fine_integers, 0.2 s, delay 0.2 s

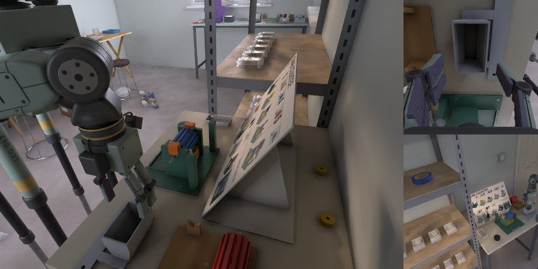R 507 -183 107, -1 1 -100, -100 -1 1, 72. Base. Camera 753 -410 435, -30 78 -54, 94 33 -5
50661,-18291,10742,-22337,22045,179,7233,0,0,0

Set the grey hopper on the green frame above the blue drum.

50547,-19950,8917,-22342,22059,12,7234,5,2,0
